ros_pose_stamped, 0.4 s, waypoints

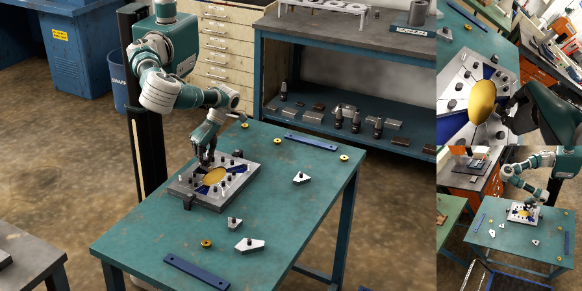R 325 -235 54, -3 -2 -100, -34 -94 3, 2, tips 16 34 124, 17 57 126, 7 45 63, -10 43 56, -22 42 51. Base. Camera 1051 -1426 993, -42 74 -53, 88 48 -3
pose: {position: {x: 0.3252, y: -0.2353, z: 0.0543}, orientation: {x: 0.985, y: -0.172, z: -0.013, w: 0.014}}
gripper: {position: 0.0019}
thumb: {thumb_x: 0.0161, thumb_y: 0.0342, thumb_z: 0.1238}
index: {index_x: 0.0166, index_y: 0.0573, index_z: 0.1258}
middle: {middle_x: 0.0068, middle_y: 0.0449, middle_z: 0.0630}
ring: {ring_x: -0.0104, ring_y: 0.0428, ring_z: 0.0560}
little: {little_x: -0.0221, little_y: 0.0415, little_z: 0.0507}
base: {forward: 0.0000, left: 0.0000, turn_left: 0.000}

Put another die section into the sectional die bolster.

pose: {position: {x: 0.3253, y: -0.2352, z: 0.0436}, orientation: {x: 0.985, y: -0.172, z: -0.013, w: 0.014}}
gripper: {position: 0.0000}
thumb: {thumb_x: 0.0170, thumb_y: 0.0432, thumb_z: 0.1209}
index: {index_x: 0.0178, index_y: 0.0481, index_z: 0.1226}
middle: {middle_x: 0.0068, middle_y: 0.0444, middle_z: 0.0635}
ring: {ring_x: -0.0106, ring_y: 0.0429, ring_z: 0.0558}
little: {little_x: -0.0216, little_y: 0.0415, little_z: 0.0510}
base: {forward: -0.0001, left: -0.0001, turn_left: 0.000}
